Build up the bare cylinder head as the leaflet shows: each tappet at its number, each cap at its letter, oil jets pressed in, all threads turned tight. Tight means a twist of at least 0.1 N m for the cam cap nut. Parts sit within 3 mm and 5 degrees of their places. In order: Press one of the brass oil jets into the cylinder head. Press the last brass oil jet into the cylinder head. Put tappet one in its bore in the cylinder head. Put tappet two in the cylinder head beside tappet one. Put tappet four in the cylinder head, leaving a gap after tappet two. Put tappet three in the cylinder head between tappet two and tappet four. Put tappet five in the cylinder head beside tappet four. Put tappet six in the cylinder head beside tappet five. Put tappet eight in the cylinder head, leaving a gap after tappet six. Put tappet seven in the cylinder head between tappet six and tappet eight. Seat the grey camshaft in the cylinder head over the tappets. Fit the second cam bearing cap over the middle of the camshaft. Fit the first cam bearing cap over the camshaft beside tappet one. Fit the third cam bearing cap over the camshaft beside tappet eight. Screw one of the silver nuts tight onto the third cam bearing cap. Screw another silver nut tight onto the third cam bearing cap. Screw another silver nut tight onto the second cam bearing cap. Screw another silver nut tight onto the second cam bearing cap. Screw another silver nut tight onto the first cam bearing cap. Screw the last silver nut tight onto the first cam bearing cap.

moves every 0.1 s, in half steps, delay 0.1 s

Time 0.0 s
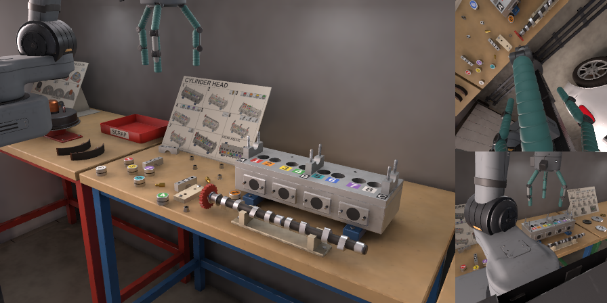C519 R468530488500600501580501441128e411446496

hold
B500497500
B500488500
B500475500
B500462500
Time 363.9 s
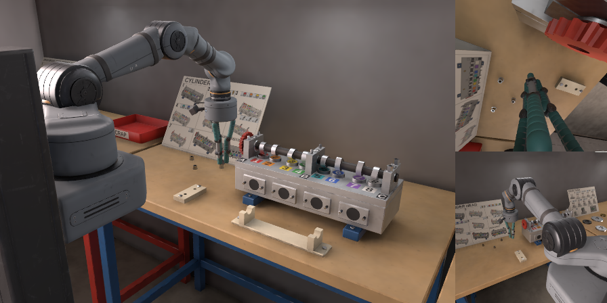C519 R498610555501600501553501415012e465514510

R524400484496430502500
R530406481499428502500
R536416476499428502500
R547428469497430503500
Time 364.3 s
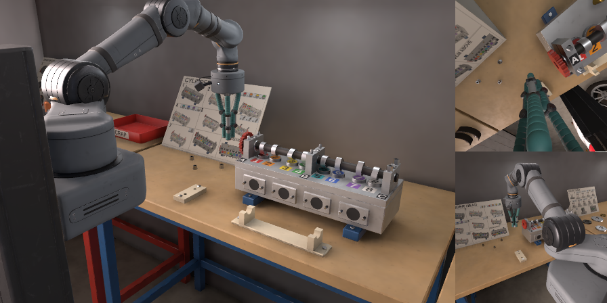C519 R504589551500600501589500454012e467501506

R555444463497430503500
R571470453499428502500
R584490445499428502500
R591498443499430502500e566506472
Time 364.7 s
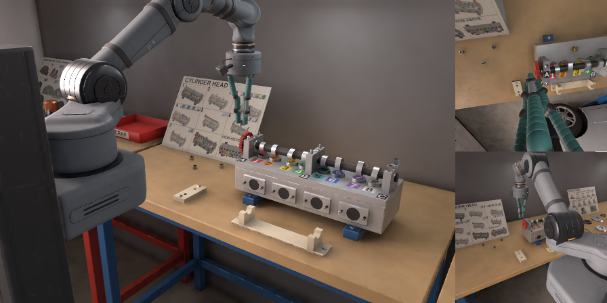C519 R516577543499600500600501506012e477493501

R591500443500430500500
R591500443500430500500
R591500443500428500500
R592500442500430500500
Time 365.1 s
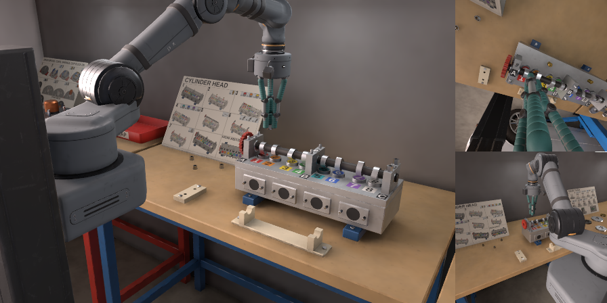C519 R536576531498600500583502555012e491494495

R592500442500430500500
R589502442502430501500
R586504445503434500500
R568514458501448498500
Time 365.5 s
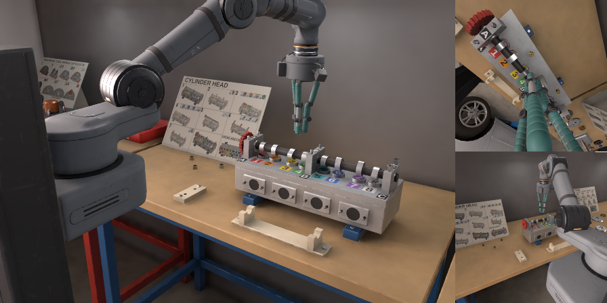C519 R555576519498600499544502590012e508497487

R542522475501466498500
R518516492
hold
R498500499498500499500
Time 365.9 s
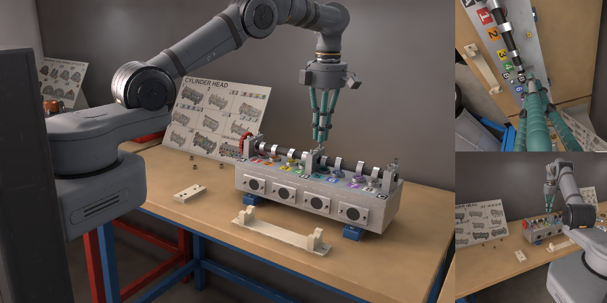C519 R566580513498600500518500598012e517501483

hold
hold
hold
R502502501502498501500
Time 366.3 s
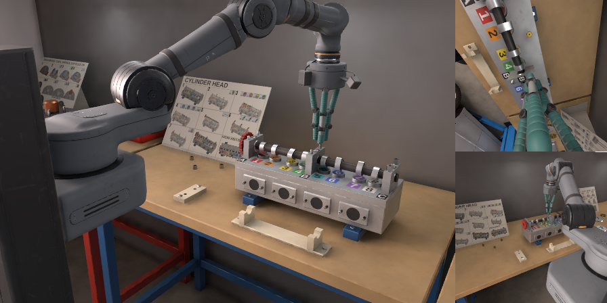C519 R566580512499600499518501598012e516501483

R502506501
R503508500
R501510498500498500500
R500510500
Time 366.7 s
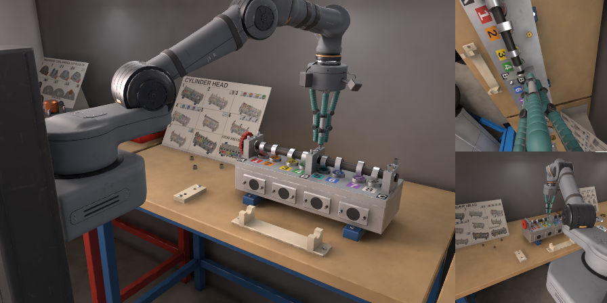C519 R566581512498600500517500599012e517502483

R500510500e496508505
hold
hold
hold
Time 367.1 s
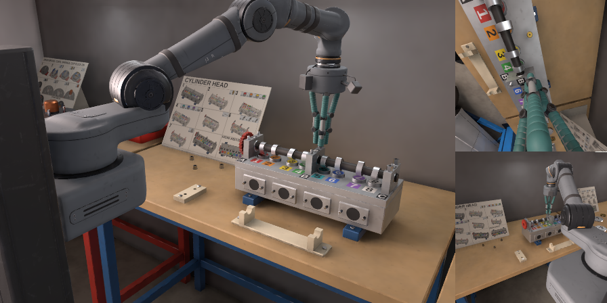C519 R566583513498600500516500599012e517503483

hold
R500502500500550500500
R500502500498598499500
R500502500498616499500
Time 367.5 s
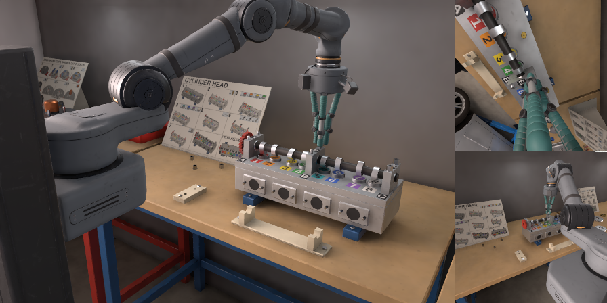C519 R566583513498600500540500592012e516503483

R500502500498616499500e494518508
R500502500500616500500
R500502500500618500500
R501502498500618500500e495522503
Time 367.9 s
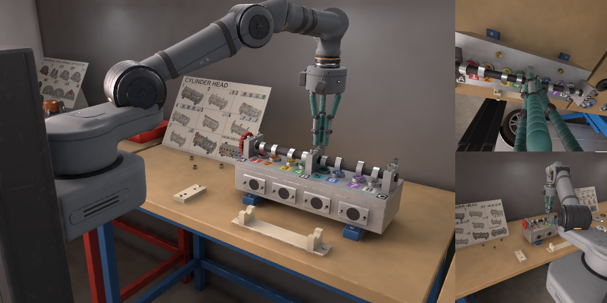C519 R566583513499600500596501529012e515506485

R501502498498616499500
R500502500498616499500
R500502500500618497500
R501502498500616497500e495528506
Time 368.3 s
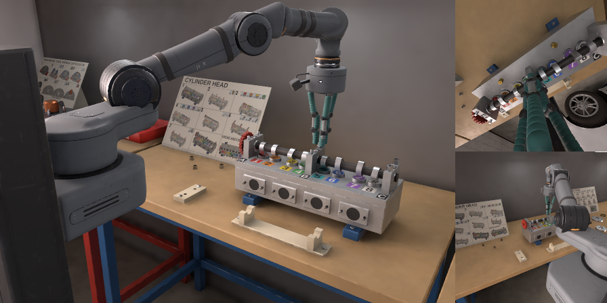C519 R566583513499600500583501444012e515511486

R501502498500616500500
R500502497500616500500
R500502497500616500500
R500502497498616499500e500528503
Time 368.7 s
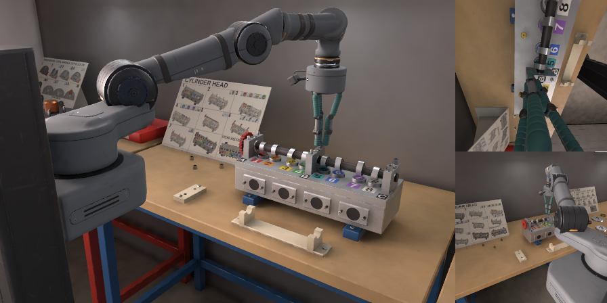C519 R566583513499600500510500401012e514516487

R500502497498616499500
R500502497498616499500e503518503
R500502497498618499500e502504501
R500502497498616499500e500498500
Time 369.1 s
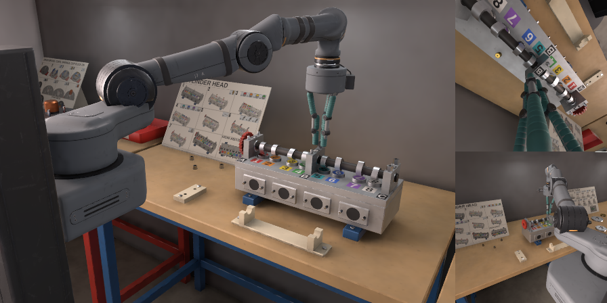C519 R566583513499600499430499429012e515520487

R500502497498616499500e500498500
R500502497498618499500e500498500
R500502497498616499500
R498502499500616500500e503500500
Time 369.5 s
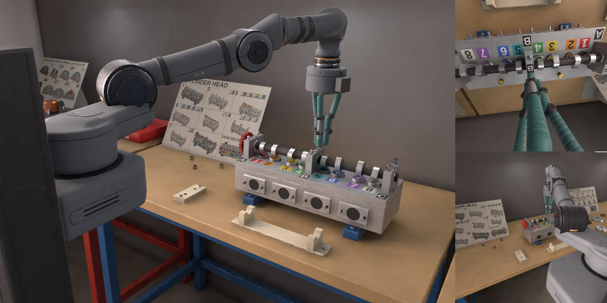C519 R566583513499600499400499508012e515520487

R498502499500616500500
R498502499498616499500e499498502
R498502499497608500510
R498502499499570502507
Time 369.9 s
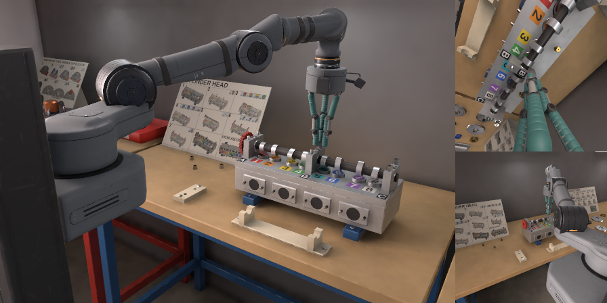C519 R566583513499600500442500581012e515520487

R501502498500520500500e498494499
R501500498500458500500
R499498502500408500500
R499500502500386500500
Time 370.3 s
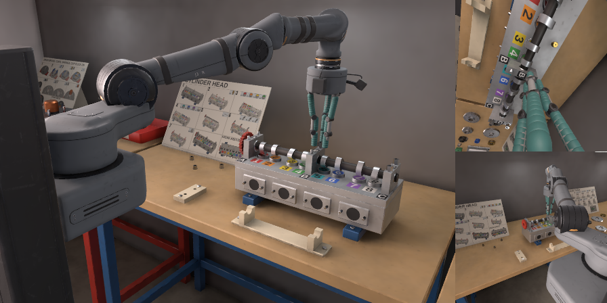C519 R566583512498600499440499580019e515519487

R502500501502384501500
R503498500502386501500
R501500498502384501500
R500500500500384500500
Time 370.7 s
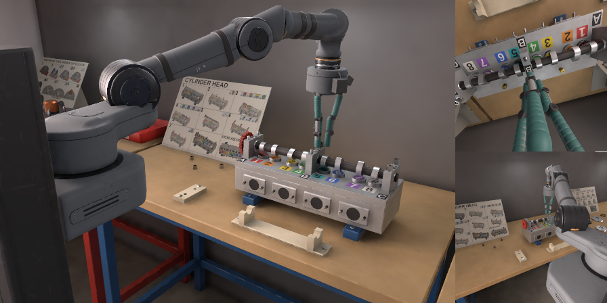C519 R566583512498600499400498506019e515513486

R499498502500384500500
R499498502502384501500
R501500498502384501500e502484494
R503500500502384501500
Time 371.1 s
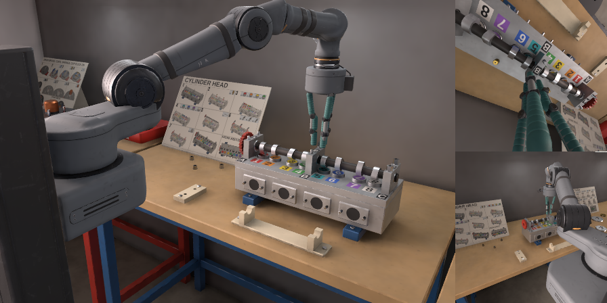C519 R566583512499600499432499427019e515508485

R500500500502384501500
R499500502502384501500
R500500500500386500500
R500500500500386500500
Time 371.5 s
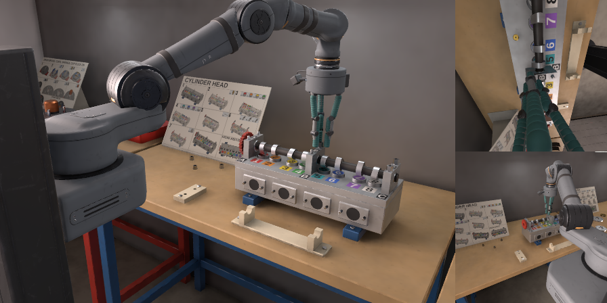C519 R566583512499600500512500401019e516504484

R500500500502384501500
R500500500502384501500
R501500498499384502500
R500500500499386502500
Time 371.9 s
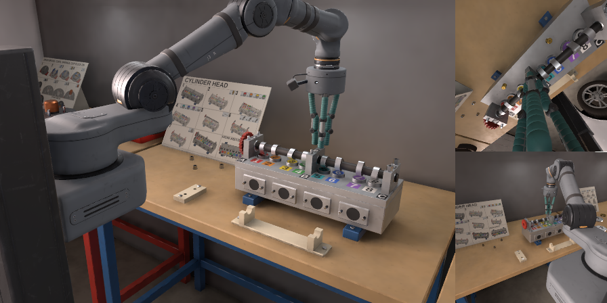C519 R566583512500600500584500446019e517500482

R500500500502384501500
R500500500502384501500
R500498500502384501500
R500500500499384502500
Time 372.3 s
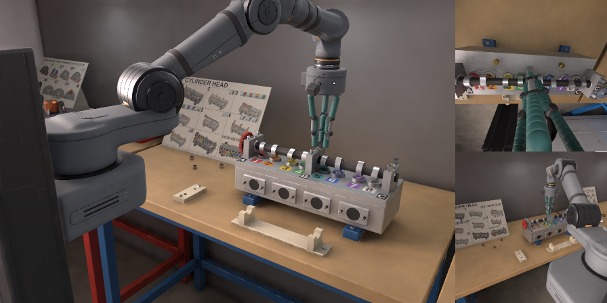C519 R566583512499600500596501529019e518499480

R500500500499392502500
R499500502502434501500
R500500500502476501500
hold
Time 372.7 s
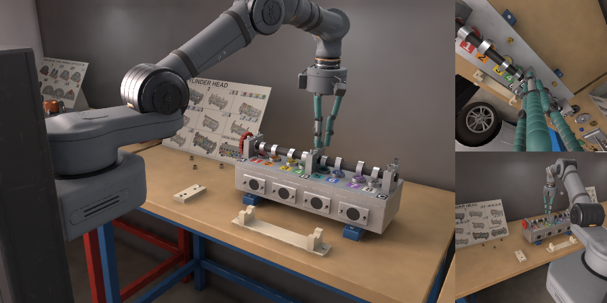C519 R566583512498600500560501580019e520499479

hold
R500500500500504500487
R500500500500512500500e492500506
R500500500500552500500
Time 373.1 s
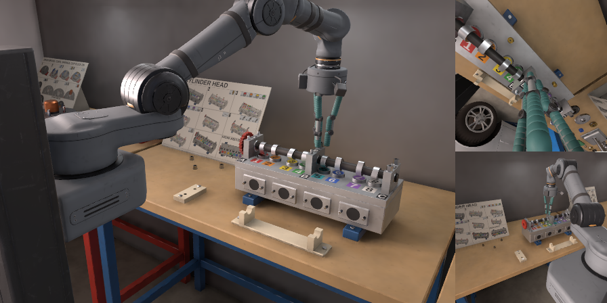C519 R566583512498600500562501579015e520499479

R500500500498592499500
R500500500498612499500
R500500500498616499500
R500500500498616499500
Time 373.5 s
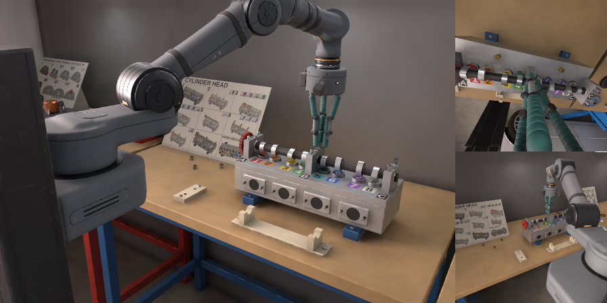C519 R566583513499600500597501523012e518500481

R500500500500616500500
R500500500501614498500
R500500500500614497500
R500500500498614499500
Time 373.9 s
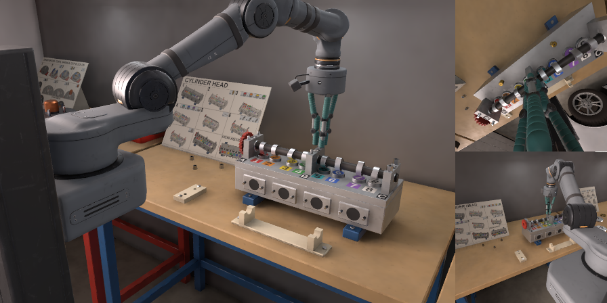C519 R566583513499600500580501441012e517501482

R501500498500614500500
R501500498500616500500
R501500498498614499500e492522509
R500500500498616499500
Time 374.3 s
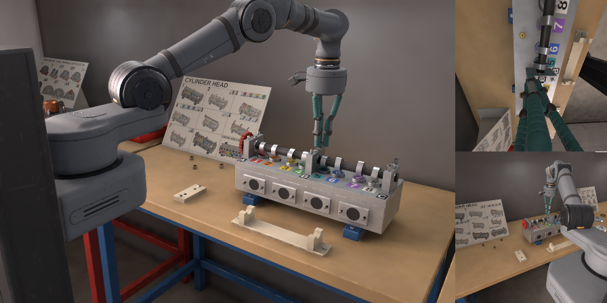C519 R566583513499600500507500400012e516503483

R500500500500616497500
R501500498500614497500
R501500498498614499500
R501500498498616499500
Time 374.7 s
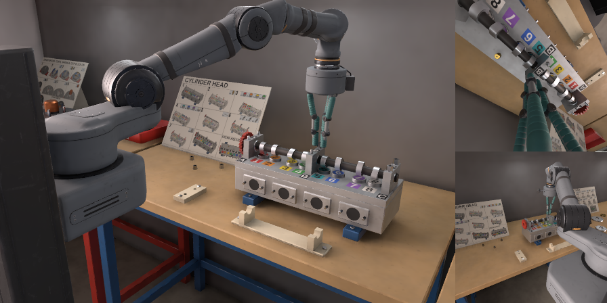C519 R566584513499600500429499430012e515508485

R500500497498616499500
R498500499498614499500
R498500499498614499500e499530507
R498500499498614499500
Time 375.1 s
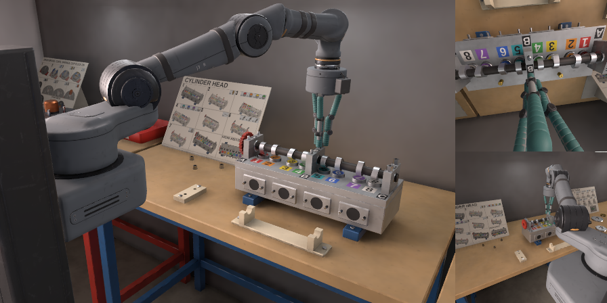C519 R566584513499600500400499509012e515511486

R500500497498616499500
R500500497498616499500
R498500499498608499510
R498500499500568500507
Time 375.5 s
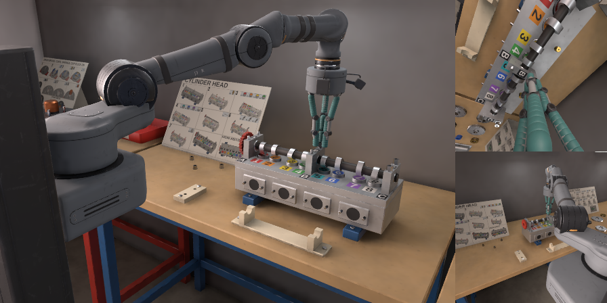C519 R566584513499600500442499582012e515517487

R498500499500520500500
R500500500499458502500
R500500503499408502500
R502500501502386501500
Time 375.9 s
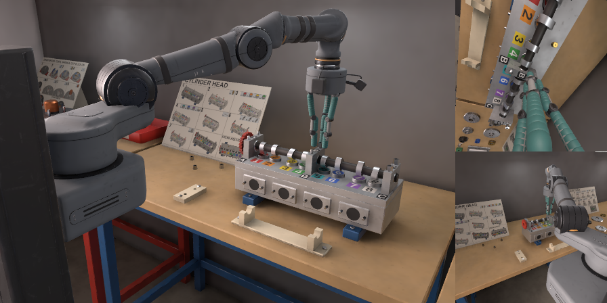C519 R566584512498600499440500580019e515518487

R500500500502384501500e495482496
R500500500500384500500
R499500502500384500500
R500500500502384501500
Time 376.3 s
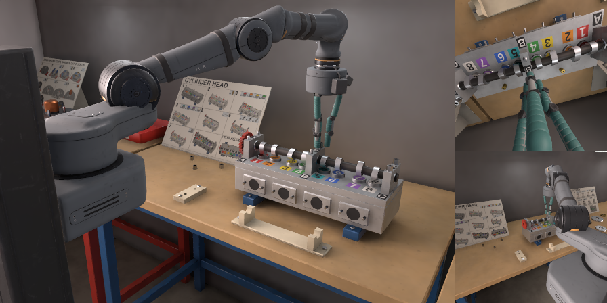C519 R566584513499600499400499505019e515513486

R501498498502384501500
R501498498502384501500
R500500500502384501500e500484494
R500500503500384500500
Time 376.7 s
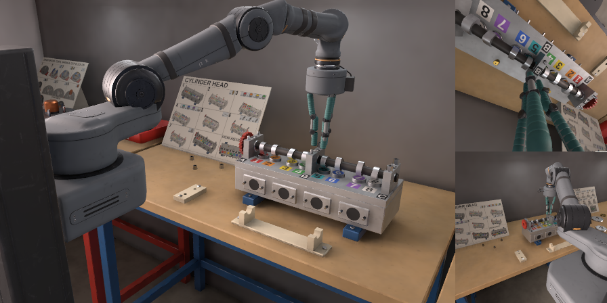C519 R566584512499600499432499427019e515508485

R499500502500384500500
R500500500502384501500
R501500498502384501500
R501500498500384503500
